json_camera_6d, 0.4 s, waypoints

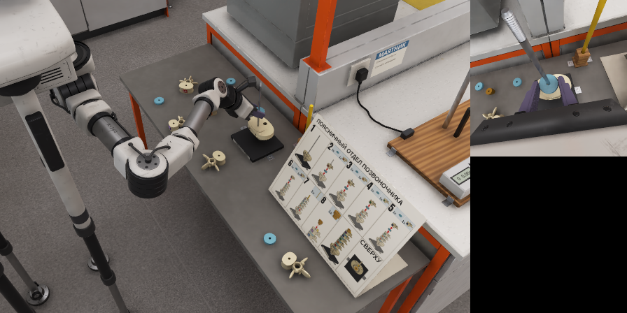R 71 -147 1485, 60 18 78, 53 64 -56, 36. Base. Camera 1171, 1 -66 -75
{"arm": {"position": [0.071, -0.147, 1.485], "rotation": [0.594, -0.751, -0.290, 0.533, 0.636, -0.558], "gripper": 0.036}, "base": [0.000, 0.000, 0.000]}

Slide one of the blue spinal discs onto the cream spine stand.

{"arm": {"position": [0.070, -0.113, 1.524], "rotation": [0.613, -0.745, -0.264, 0.535, 0.637, -0.555], "gripper": 0.035}, "base": [0.000, 0.000, 0.000]}
